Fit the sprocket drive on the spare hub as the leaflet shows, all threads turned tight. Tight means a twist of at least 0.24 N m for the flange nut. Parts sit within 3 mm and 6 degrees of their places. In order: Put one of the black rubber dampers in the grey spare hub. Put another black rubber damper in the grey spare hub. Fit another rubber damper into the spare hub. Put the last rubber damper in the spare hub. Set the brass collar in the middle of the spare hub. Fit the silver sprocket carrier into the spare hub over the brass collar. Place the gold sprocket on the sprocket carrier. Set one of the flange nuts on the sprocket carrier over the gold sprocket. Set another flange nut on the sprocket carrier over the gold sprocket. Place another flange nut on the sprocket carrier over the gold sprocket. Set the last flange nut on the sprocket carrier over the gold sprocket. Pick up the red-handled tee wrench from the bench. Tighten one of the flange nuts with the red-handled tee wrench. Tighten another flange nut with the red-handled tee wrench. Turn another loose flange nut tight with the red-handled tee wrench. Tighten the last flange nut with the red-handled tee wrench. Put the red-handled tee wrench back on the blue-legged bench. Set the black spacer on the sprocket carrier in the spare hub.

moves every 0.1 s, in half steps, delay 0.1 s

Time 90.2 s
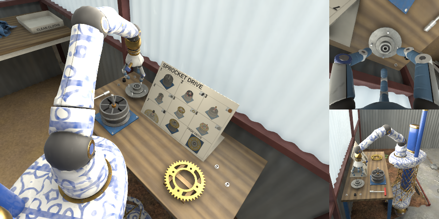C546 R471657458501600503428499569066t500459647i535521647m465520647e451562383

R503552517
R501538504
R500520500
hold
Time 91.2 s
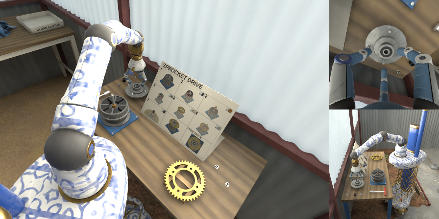C546 R471666460500600500428500569066t500459647i535521647m465520647e453570387

R491528503
R491536503
R494536501
R496532499
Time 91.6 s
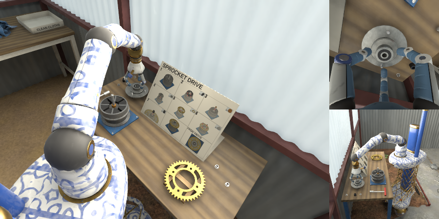C546 R469673460500600500428500569066t500459647i535521647m465520647e453574389

R498524500
R500514498
hold
hold
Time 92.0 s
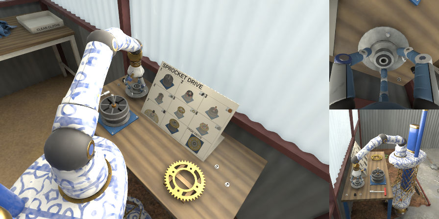C546 R469676460500600500428500569066t500459647i535521647m465520647e453576390

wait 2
Rt500506500i495497500m505497500
Rt500511500i490494500m510495500
Rt500512500i490494500m510494500
Rt500511500i490494500m510494500
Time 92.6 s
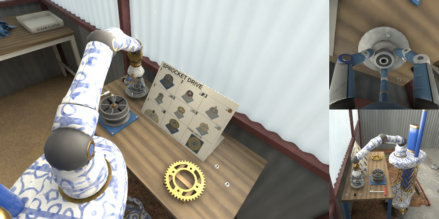C546 R469676460500600500428500569049t500468647i528516647m472516647e453576390

Rt500509497i489494496m511494496
Rt500521491i475485487m525486487
Rt500533481i462478472m537478472
Rt500535480i460477469m539477470
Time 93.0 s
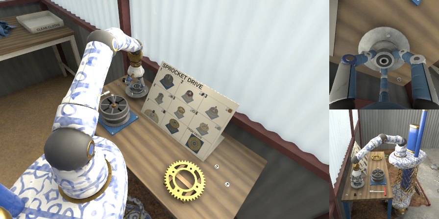C546 R469676460500600500428500569041t500471646i525515646m476514646e453576390

hold
Rt500533481
Ri461476470
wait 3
R500496500
R500494500
hold
R500494500
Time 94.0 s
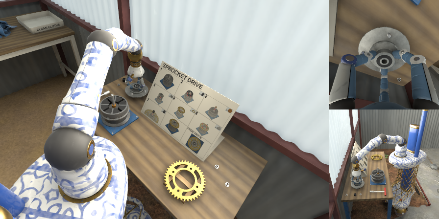C546 R469676460500600500428500569040t500472646i524515646m476514646e453576390

hold
hold
R500476498
R498454498
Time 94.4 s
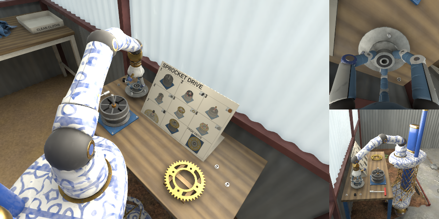C546 R469675460500600500428500569040t500472646i524515646m476514646e453575389

R495428491506502499500
R492410485514504498500
R486406474523508497500
R481412465527510498500
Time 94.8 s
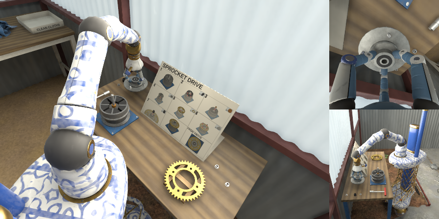C546 R468659458501599510430494571040t500472646i524515646m476514646e450558381

R479432464522510499500
R481448467518510501500e476438446
R479456464516510500500e478446446
R476452456518510501500e484442435
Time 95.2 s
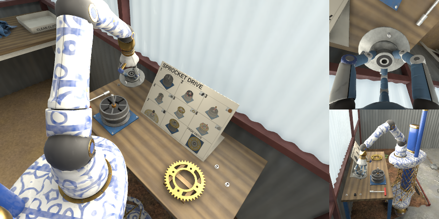C546 R463647451503597525435483574040t500472646i524515646m476514646e445543368

R475444441516512502500e486438423
R471438429511514506500e485440415
R467440422499514506500
R468442418487512506500
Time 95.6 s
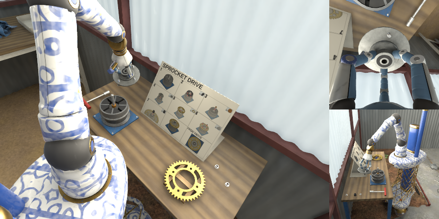C546 R457635437503594533443475578040t500472646i524515646m476514646e442530350

R470446418477512507500
R472450417470512508500
R471454415467512507500
R472466419467512505500
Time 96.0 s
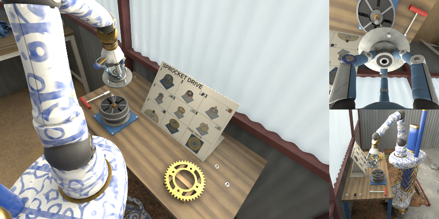C546 R451625419500599515452487587040t500472646i524515646m476514646e442525338

R479504440473508502500
R487542464480504501500
R496552485488502500500
R501538496t500532482i462475470m539477470
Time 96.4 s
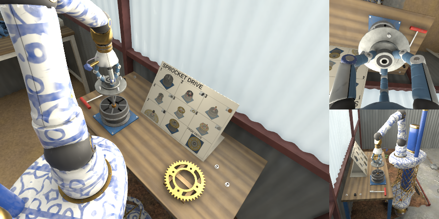C546 R448631410500600500456500590040t500472646i524515646m476514646e440526340

R500518498498500500500
hold
hold
hold
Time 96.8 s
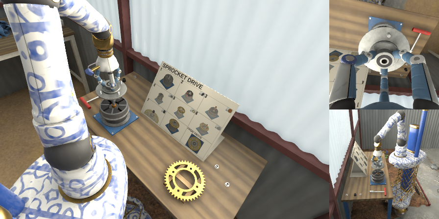C546 R448634409500600500456500590040t500472646i525515646m476515646e440526342

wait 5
R500498500
hold
hold
hold
R501508496
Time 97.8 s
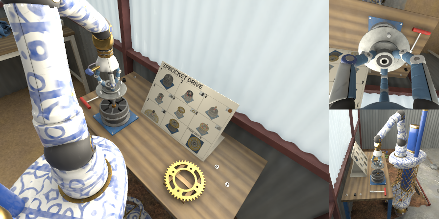C546 R448634409500600500456500590040t500472646i525515646m476515646e440526342

R501520496500498500500
R499524496
R499520496
R501514496
